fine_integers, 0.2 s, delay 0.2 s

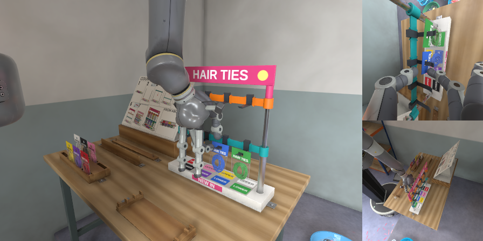R 552 -280 159, 45 -37 -81, -71 40 -58, 21, tips 0 -23 176, 30 122 159, 0 21 178, -30 124 158. Base. Camera -41 -343 375, 93 26 -25, 26 -96 -1
55194,-27999,15921,-13650,24359,-8464,2114,0,-2299,17550,3034,12203,15947,0,2145,17814,-3034,12393,15769,0,0,0

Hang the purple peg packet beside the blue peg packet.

51700,-26217,17677,-13477,24384,-8467,2249,0,-2431,17530,3034,12503,15647,0,2160,17809,-3034,12493,15669,5,-1,-2
